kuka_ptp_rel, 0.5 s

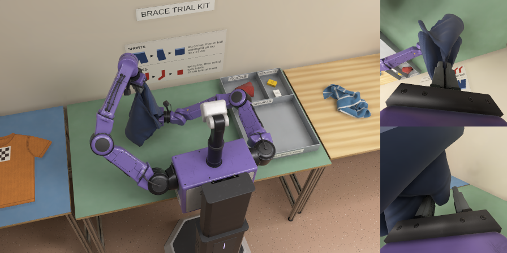R joints 103 5 56 87 116 -41 12, 520 227 160, 26 96 7, 96 -26 0, 44. L joints 141 46 86 83 -1 -142 62, 452 221 437, 20 -17 -97, 64 76 0, 7. Torso joints 645. Base. Camera -767 381 1770, 57 -19 -80, -30 -95 1

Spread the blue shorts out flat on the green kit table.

R: PTP_REL {A1 0.07, A2 -0.01, A3 0.28, A4 0.60, A5 0.88, A6 0.19, A7 -1.12}
R: GRIP(10.1)
L: GRIP(4.9)
